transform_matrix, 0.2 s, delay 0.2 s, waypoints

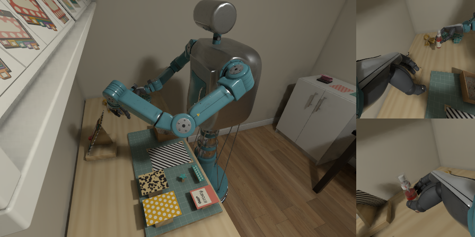R 498 -245 954, 63 64 -43, 72 -70 1, 26, tips 16 25 124, 21 66 125, 4 66 126. L 529 65 1054, -34 -16 -93, -65 75 11, 46, tips 15 -16 125, 24 -78 125, 7 -77 125. Base. Camera 491 807 1550, -25 -77 -59, -96 29 3
right matrix: 0.292 0.716 0.634 0.498 0.317 -0.698 0.642 -0.245 0.902 0.014 -0.431 0.954; gripper: 0.026; thumb: 0.016 0.025 0.124; index: 0.021 0.066 0.125; middle: 0.004 0.066 0.126
left matrix: -0.682 -0.649 -0.338 0.529 -0.639 0.753 -0.158 0.065 0.357 0.108 -0.928 1.054; gripper: 0.046; thumb: 0.015 -0.016 0.125; index: 0.024 -0.078 0.125; middle: 0.007 -0.077 0.125
base: 0.000 0.000 0.000

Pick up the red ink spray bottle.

right matrix: 0.176 0.898 0.403 0.475 0.394 -0.440 0.807 -0.113 0.902 0.017 -0.431 0.924; gripper: 0.012; thumb: 0.016 0.036 0.122; index: 0.020 0.059 0.123; middle: 0.004 0.063 0.124
left matrix: -0.935 -0.290 -0.207 0.495 -0.288 0.957 -0.041 0.039 0.210 0.021 -0.978 1.039; gripper: 0.045; thumb: 0.015 -0.017 0.125; index: 0.024 -0.077 0.125
base: 0.001 0.000 0.000
